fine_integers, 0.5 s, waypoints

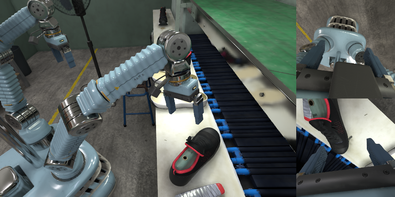R 361 -604 144, -2 -25 -97, 14 96 -25, 94. L 312 -15 196, 0 0 -100, 0 -100 0, 94. Camera 18 -739 524, 58 48 -65, 60 -80 -6
36103,-60417,14418,2224,31062,-3991,9400,31213,-1497,19567,-31403,-2,29,9400

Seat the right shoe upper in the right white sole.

30698,-65595,10211,1681,32410,-3306,9400,31218,-1513,19562,-31413,-1,14,9400
